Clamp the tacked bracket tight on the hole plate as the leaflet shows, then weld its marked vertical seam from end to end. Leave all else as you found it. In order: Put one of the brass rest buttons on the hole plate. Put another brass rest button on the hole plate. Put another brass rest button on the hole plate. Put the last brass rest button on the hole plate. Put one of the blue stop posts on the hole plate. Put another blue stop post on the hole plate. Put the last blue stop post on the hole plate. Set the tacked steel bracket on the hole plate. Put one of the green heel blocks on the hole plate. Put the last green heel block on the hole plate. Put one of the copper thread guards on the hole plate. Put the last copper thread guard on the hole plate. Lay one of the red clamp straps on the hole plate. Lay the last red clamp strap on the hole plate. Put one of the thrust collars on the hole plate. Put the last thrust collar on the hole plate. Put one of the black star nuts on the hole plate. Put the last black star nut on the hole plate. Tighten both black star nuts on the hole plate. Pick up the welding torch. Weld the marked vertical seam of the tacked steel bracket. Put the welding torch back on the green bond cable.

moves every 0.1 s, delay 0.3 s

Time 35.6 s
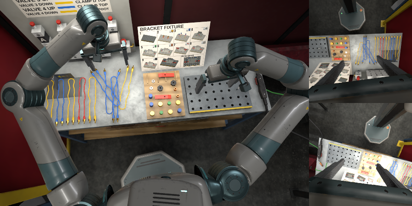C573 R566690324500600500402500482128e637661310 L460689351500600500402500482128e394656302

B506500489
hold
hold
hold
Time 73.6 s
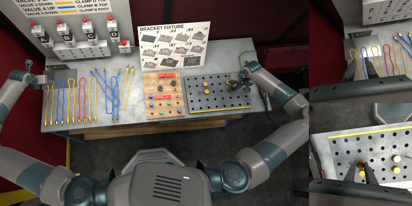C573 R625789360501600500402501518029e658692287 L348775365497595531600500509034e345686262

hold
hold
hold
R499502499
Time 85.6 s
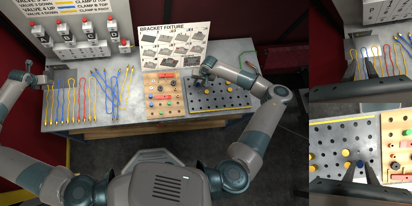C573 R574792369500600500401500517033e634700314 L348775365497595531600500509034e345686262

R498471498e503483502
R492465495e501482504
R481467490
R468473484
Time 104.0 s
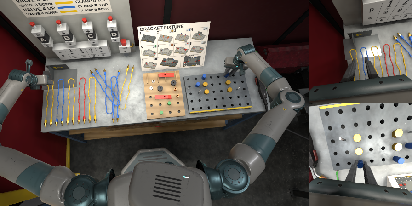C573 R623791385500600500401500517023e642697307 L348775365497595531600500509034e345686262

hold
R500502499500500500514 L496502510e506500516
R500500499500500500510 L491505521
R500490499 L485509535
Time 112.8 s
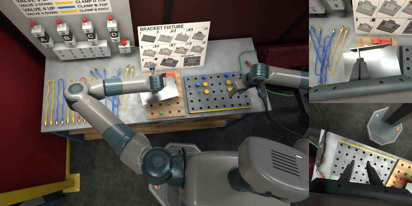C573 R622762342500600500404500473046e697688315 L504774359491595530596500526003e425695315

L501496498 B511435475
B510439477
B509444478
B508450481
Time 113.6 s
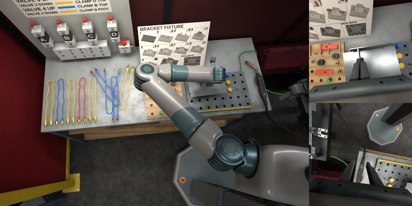C573 R691762335500600500401500487046e763688298 L577774368495595531599501513003e493695336

B502489496
hold
hold
L499497499500500498500
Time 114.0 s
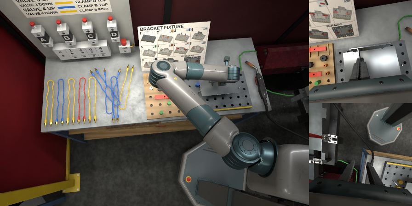C573 R705762333500600500401500490046e778688292 L592774369496595531600501510003e510695340

hold
hold
L502495498
hold
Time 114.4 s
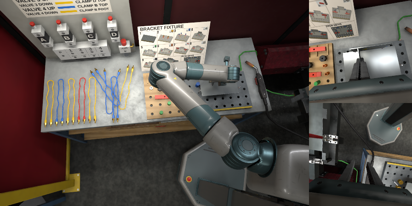C573 R705762333500600500401500490046e779688292 L591774369497595531600500510003e511695340

hold
hold
L508504497
L515513496501501499500
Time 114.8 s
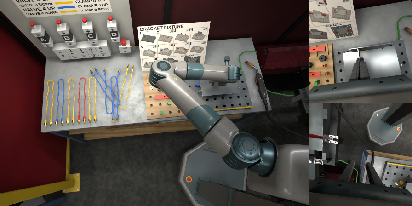C573 R705762333500600500401500490046e779688292 L592774369497595531600500510003e511695340

L516522495
L512526496
L506522498
L501515499
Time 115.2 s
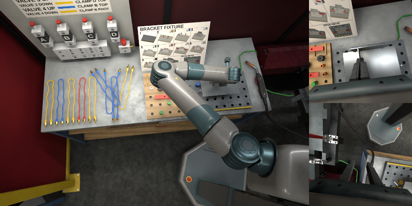C573 R705762333500600500401500490046e779688292 L594777369497595531600500510003e512696341

L498507500
L497502500
L498501500
L499501500
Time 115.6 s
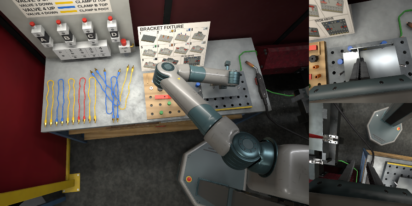C573 R705762333500600500401500490046e779688292 L596785369497595531600500509003e515702342

L500502499
L501502499
hold
hold
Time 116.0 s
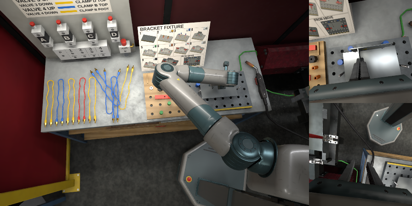C573 R705762333500600500401500490046e779688292 L595787369497595531600500509003e515702341

L500497498
hold
hold
L500500499500500500517
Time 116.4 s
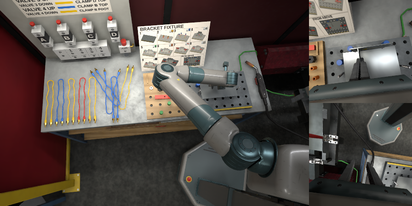C573 R705762333500600500401500490046e779688292 L595788370497595531600500509003e515703341

hold
hold
hold
L500494499e502494503
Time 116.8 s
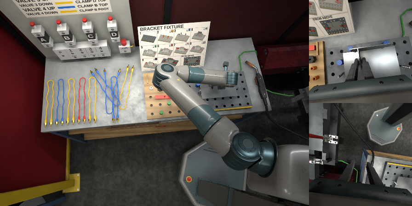C573 R705762333500600500401500490046e779688292 L595788370497595531600500509020e515703341

L500482498
L500470498
L500461499
L500459499
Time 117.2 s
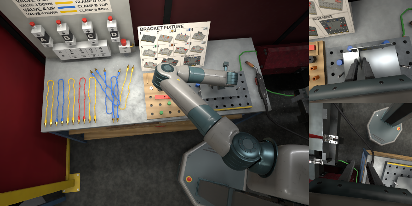C573 R705762333500600500401500490046e779688292 L595787370497595531600500509020e515703341

L500461499
L495466497499500500500
L487473493498500500500
L473479487496500500504e475481483
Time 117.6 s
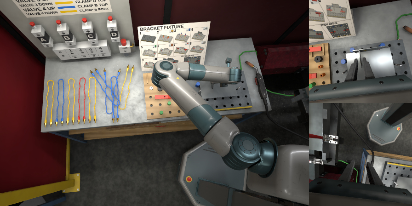C573 R705762333500600500401500490046e779688292 L595776369498595531600500509020e514698342

L457485480494500500500
L444490474493500500503
L437493471492500499500
L434496469492500499503
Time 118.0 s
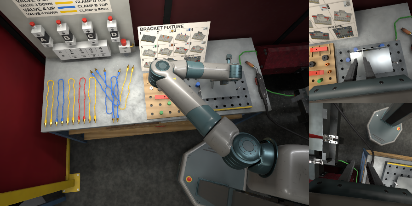C573 R705762333500600500401500490046e779688292 L590768367498596529600500509024e510693340

L433498469492500499500
L433499469492500500500
L433501469492500500500
L434504469492500500504
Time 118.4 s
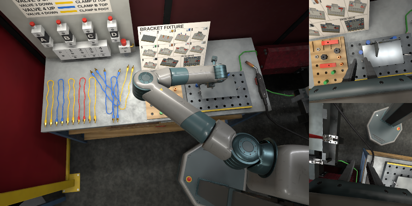C573 R705762333500600500401500490046e779688292 L571766359499598521600500509029e493687324

L435509469492500499500
L439516471492500499500
L445523473493500500500
L455530478494500500504
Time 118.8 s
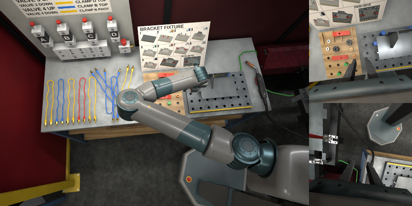C573 R705762333500600500401500490046e779688292 L550767350499599513600500508033e480682302

L465536482494500500500
L476538487495500500500
L486537492496500500500
L494530495497500500500
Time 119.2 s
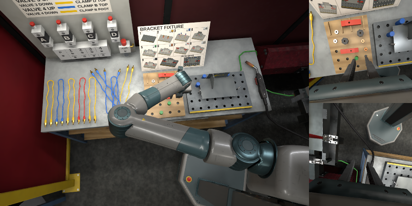C573 R705762333500600500401500490046e779688292 L533775342500600505600500508037e474678286

L498523497
L500514498
hold
hold
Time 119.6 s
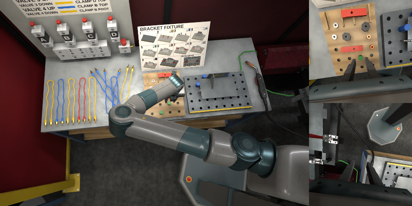C573 R705762333500600500401500490046e779688292 L528786340500600500600500508037e474679286

hold
hold
L501508499
L501517499500499500500
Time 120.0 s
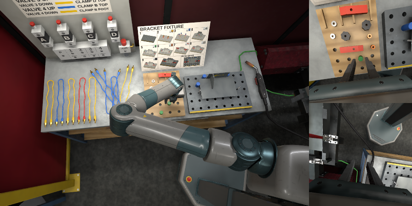C573 R705762333500600500401500490046e779688292 L528789340500600500600500508037e474680288

L501523499
L501523499
L501516499
L501508499501500501500
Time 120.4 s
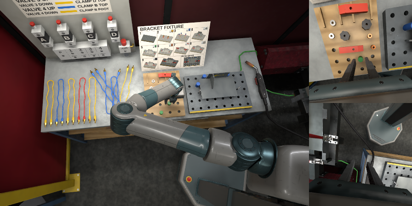C573 R705762333500600500401500490046e779688292 L528792340500600500600500509037e475681289

hold
L501500499501500500463
hold
hold
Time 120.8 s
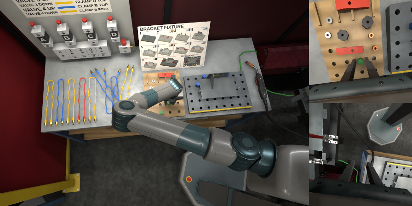C573 R705762333500600500401500490046e779688292 L528797340500600500600500509037e476683292

L500499499500500500500
L500497499
L500488499
L501477499
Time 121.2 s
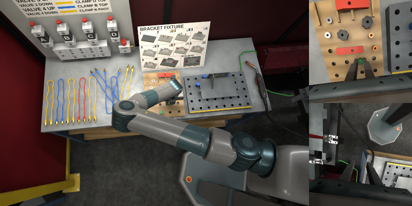C573 R705762333500600500401500490046e779688292 L528797340500600500600500509021e476683292

L506467501
L512462503
L522464508
L532469514
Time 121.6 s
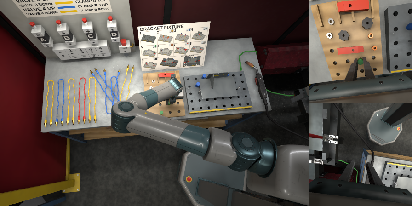C573 R705762333500600500401500490046e779688292 L528794340500600500600500509021e475682291

L544478519
L553486524e521512553
L557493525e527514559
L556498525
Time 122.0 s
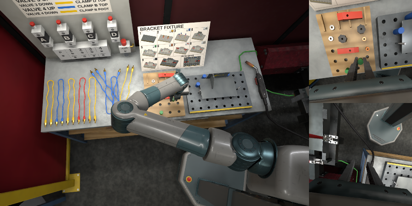C573 R705762333500600500401500490046e779688292 L535783343500600500600500509021e475681291

L551502522
L543507518
L532511513
L521515508
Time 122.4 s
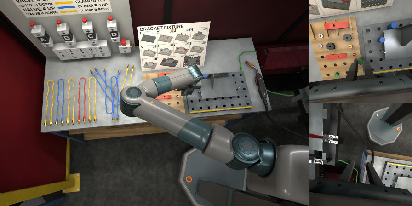C573 R705762333500600500401500490046e779688292 L552781351500600500600500509021e482685307

L512515504
L506513501
L503508500
L501505499
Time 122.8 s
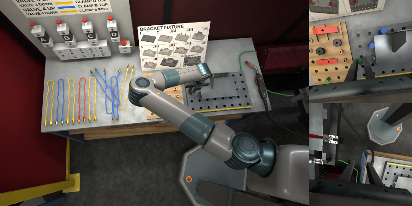C573 R705762333500600500401500490046e779688292 L562785355500600500600500509021e490689319

L500502499
hold
hold
hold
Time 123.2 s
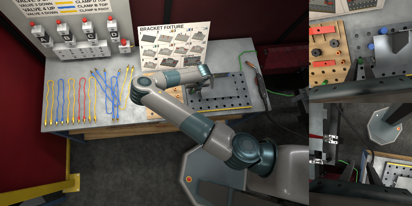C573 R705762333500600500401500490046e779688292 L563789355500600500600500509021e491691320

hold
hold
L500499499
hold
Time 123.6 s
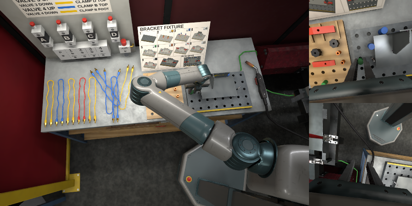C573 R705762333500600500401500490046e779688292 L563789355500600500600500509021e491691320

hold
L499503499
L499507499
L500511498
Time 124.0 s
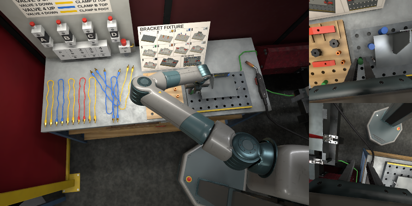C573 R705762333500600500401500490046e779688292 L563789355500600500600500509021e491691320

L500512499
L501512499
L500511499
L500508499
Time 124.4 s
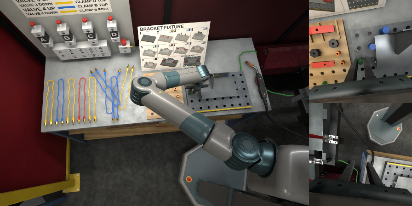C573 R705762333500600500401500490046e779688292 L562792355500600500600500509021e491692320

hold
hold
hold
hold
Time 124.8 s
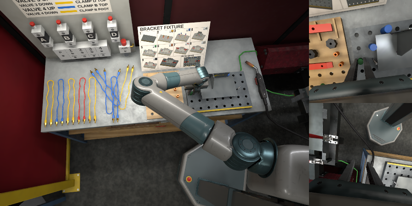C573 R705762333500600500401500490046e779688292 L562794355500600500600500509021e492694321

L500502499500500500515
L500502499500500500510
hold
hold
